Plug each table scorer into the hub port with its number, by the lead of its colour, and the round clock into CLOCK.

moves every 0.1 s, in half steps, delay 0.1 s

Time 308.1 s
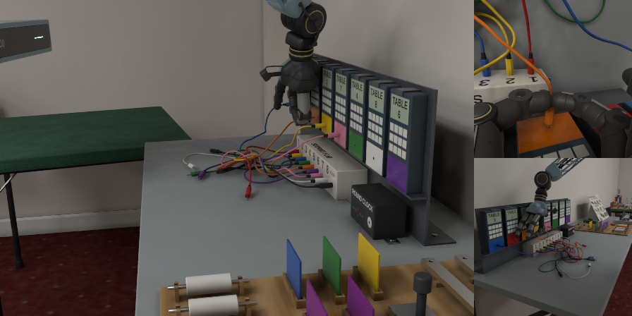C516 R535577609498595531484469594000t500487659i530595676m500507661r470595676e464445525

hold
Rt500521485i500499501m500469475
hold
hold
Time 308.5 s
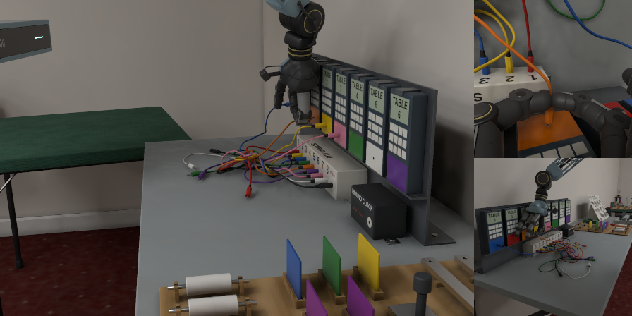C516 R535576609500595531484469594000t500487659i530595676m500507661r470595676e464444525

hold
R515490499500496490500t500521484m500468474
R520488500501492486500
R526486501503492484500
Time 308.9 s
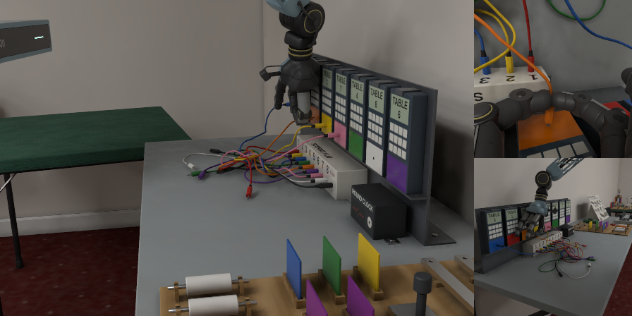C516 R535576609501595531483469594000t500488660i530595677m500507662r470595676e464443525

R534486503503494486500
R535484501
R532486503
hold
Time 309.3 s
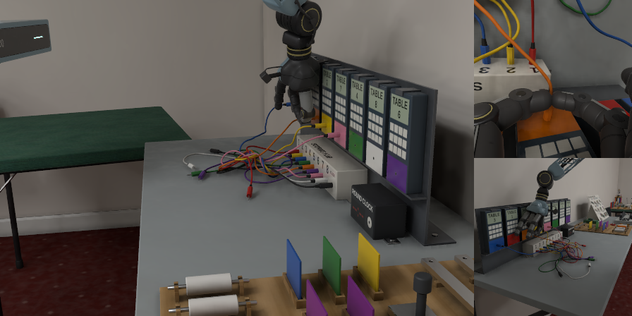C516 R537575609505595532477470592000t500487660i530595677m500507662r470595676e463443524

hold
hold
hold
R514492501
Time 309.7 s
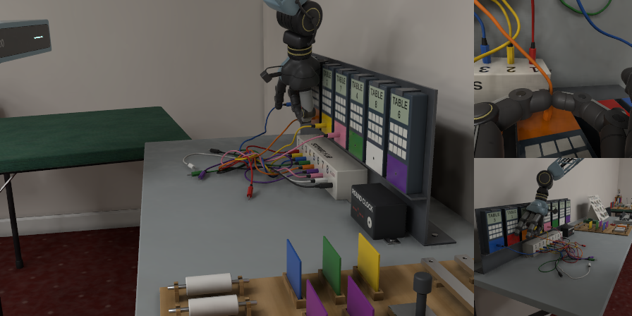C516 R537575609505595532477470592000t500487660i530595677m500507662r470595676e463443524

R504496501
R500498500e496498489
R498496500t500522483i500500499e498502489
Rt500516488i500508496m500477482r500508496e497496495
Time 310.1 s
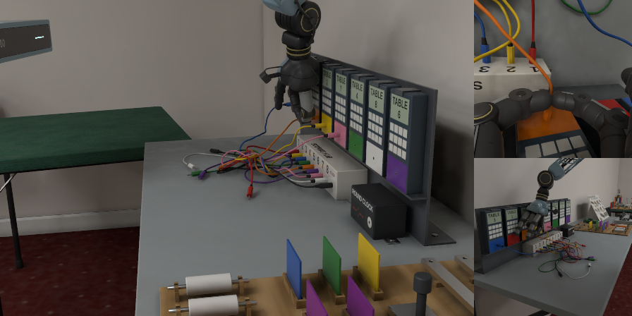C516 R537575609506594533477470592000t500487660i530595677m500507662r470595676e463442523

Rt500503494i500517491m500496493r500520489
Rt500494498i500523487m500510498r500522487
R500494500t500492498i500519488m500512499r500520487
R498492500t500492499i500513490m500513500r500514489
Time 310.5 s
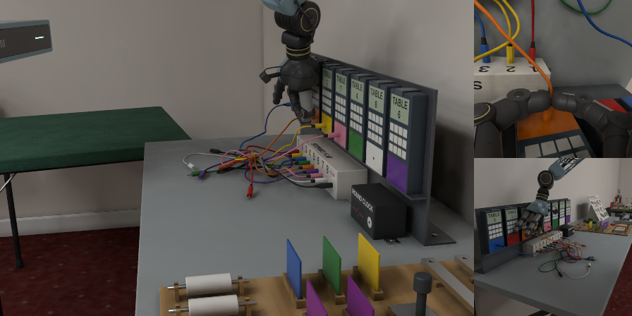C516 R537575609506594533477470592003t500484658i530613666m500510659r470614666e463442522

R496492499t500494499i500508493m500506501
R492488498t500498499
R486482497m500499500
R482480496t500501500i500505496m500499500
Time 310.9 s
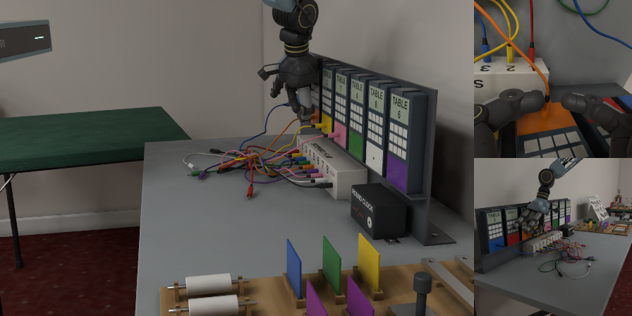C516 R536573609507594533476470592018t500478657i530621661m500520660r470625657e462440522

R482484496t500501501
R490490498i500503497
hold
hold
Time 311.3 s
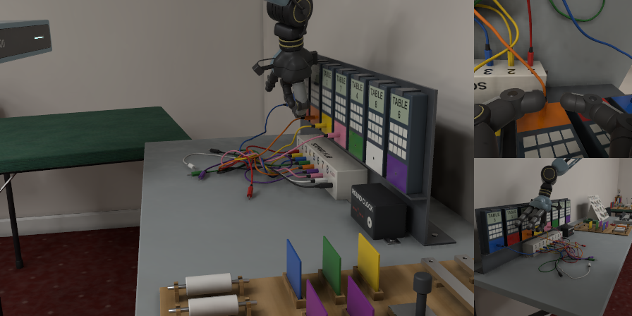C516 R533570608507594533476470592016t500479658i530624657m500519660r470625657e460436521

hold
R482500496500496500500t500498500m500502500
R460500494500490502500
R428502491496478501500
R404504492494464501500
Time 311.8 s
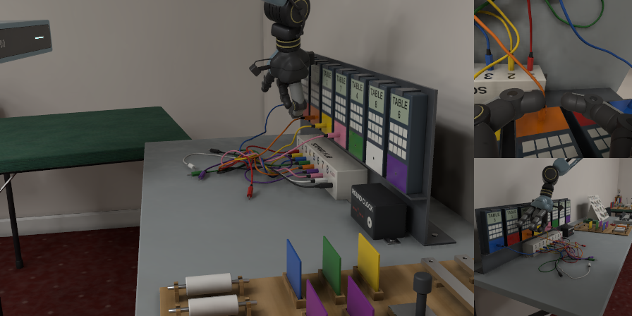C516 R529570608505594533474470592019t500478658i530625657m500520660r470625657e459435520

R400514497490446500500
R413524504488430499500
R432532514486422499500
R443534519484420499500
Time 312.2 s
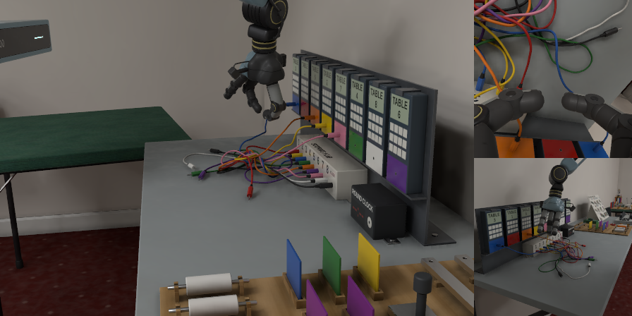C516 R510573607496596527442476578020t500477658i530625657m500521660r470625657e458433518

R449534520485420495500
R453536519487422493500e521526537
R453538519488422491500e518524539
R455540519490422490500
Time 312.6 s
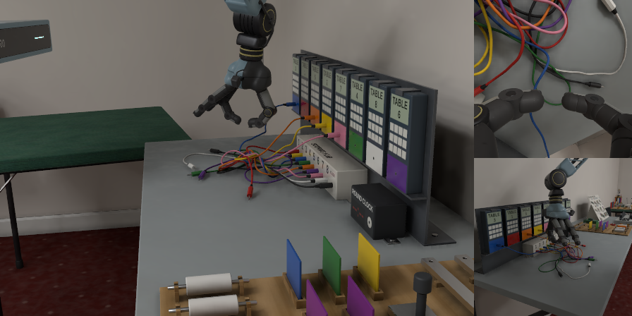C516 R498580610488599512408485535020t500477658i530625657m500521660r470625657e462438524

R457546518492426490500
R465550513494434491500
R478548508496452491500
R489538504497470493500
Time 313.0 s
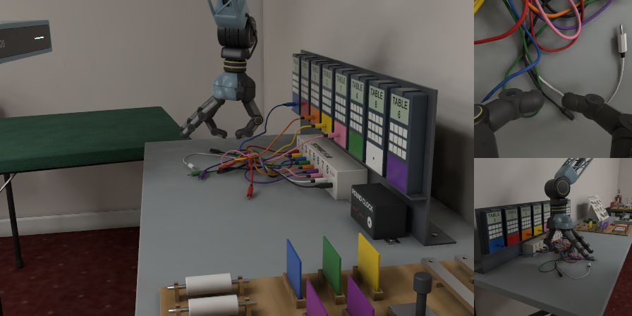C516 R490590613492600501402492484020t500477658i530625657m500521660r470625657e465442533

R496522501
hold
R500500500500500500500
hold
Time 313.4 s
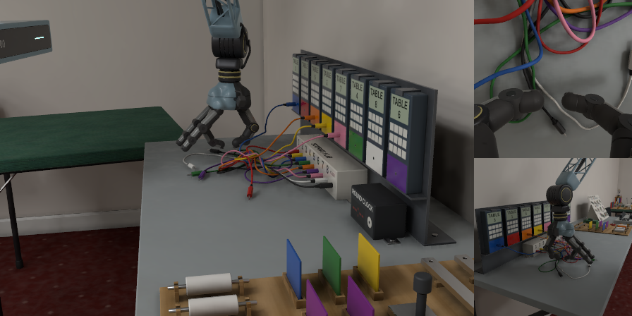C516 R489595614495600499405495470020t500477658i530625657m500521660r470625657e466445536

hold
R492504517500500500500
R484508537500496500500e509514526
R475514562500494500500e512522548
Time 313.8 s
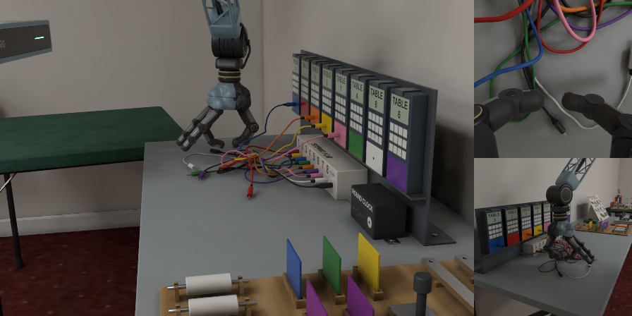C516 R488595615495600499405495470020t500477658i530625657m500521660r470625657e467445537

R471520571500492500500e512522558
R476524556e510522551
R487528532500496500500t500503500m500498500e507522532
R496528509t500506500m500495500e505520513
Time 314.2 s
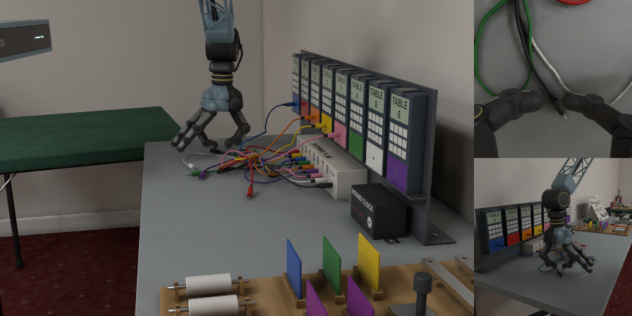C516 R483599628495600498406495466020t500477658i530625657m500521660r470625657e469449547

R500526502e505518507
R500516500m500495500e503512503
Rt500503500m500495500e502506502
R496506499t500502501m500495500
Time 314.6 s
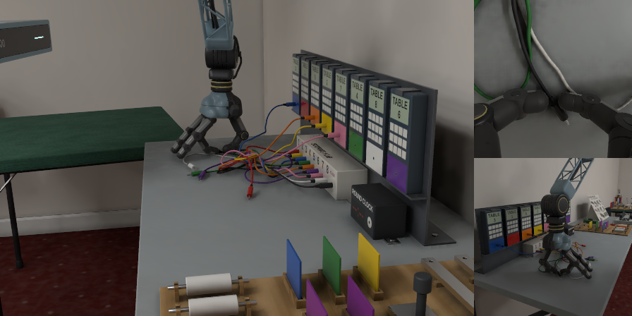C516 R483603629495600498407495465010t500483657i530625657m500516660r470625657e470453550

Rt500502501m500500499
Rt500503501m500502500
Rt500503501m500502500
R497504497t500503501
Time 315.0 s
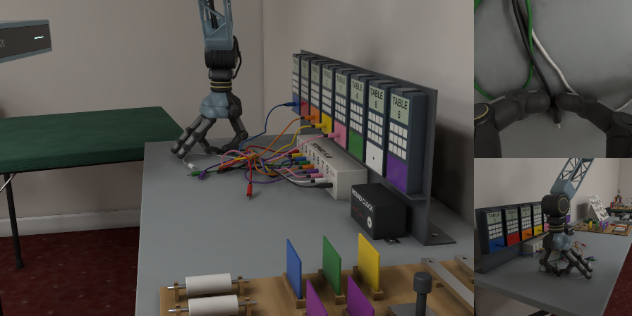C516 R483604629496600498406495465006t500485657i530625657m500514660r470625657e470453550

R497500497t500503501
R498494500t500503501
R498486500499500504500t500503501
R500472500496500507500t500504500
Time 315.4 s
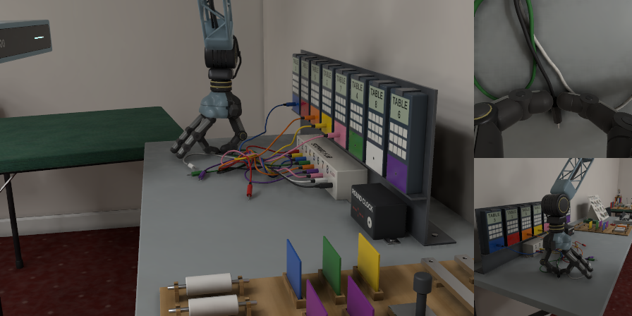C516 R482603629495600498407495465003t500488658i530625657m500515660r470625657e470452550

R503464497496500509500t500504500
R503464497496500509500t500504500
R503472497496500509500t500504500
R502484498t500502498i500499501m500494497r500499501
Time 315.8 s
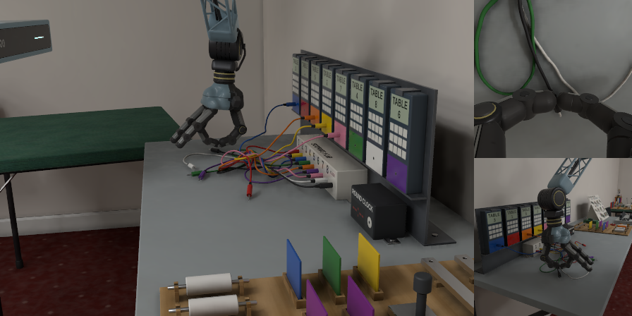C516 R482597629490599496407489465000t500492658i530625657m500515660r470625657e469450548

Rt500508493i500494505m500482490r500494505
Rt500514488i500493506m500473482r500493506
Rt500512492i500492506m500479487r500493506
R496500499t500509494i500494505m500483490r500494505
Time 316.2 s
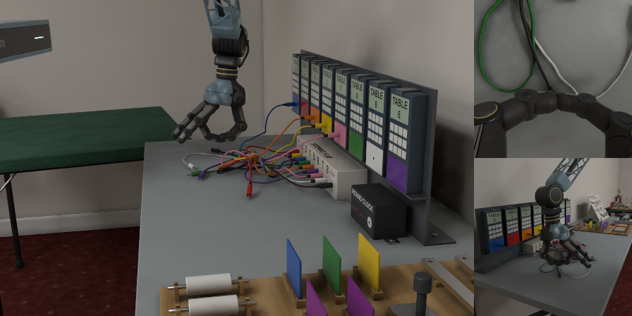C516 R483595628487599495407486465000t500494656i530620660m500511658r470621660e469450548

R479500493t500502496i500499501m500490493r500498501e498494489
R463500484502498498500t500490500i500505496m500502499r500504496e495486485
R461500451504492493500t500482501i500508493m500511502r500509493e488464463
R476500421504486489500t500483502i500507494m500513503e483458447
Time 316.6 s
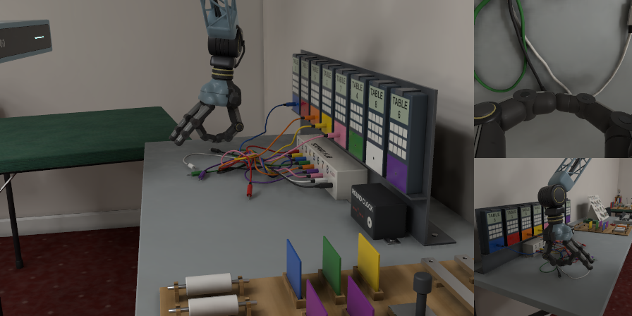C516 R479595627488599495407487465000t500491656i530617663m500510657r470617663e469449546

R519500430504488491500t500489502m500509503e487476446
R563500464503492495500e496502460
R575500493503496497500t500499500e504518482
R558500504m500499500
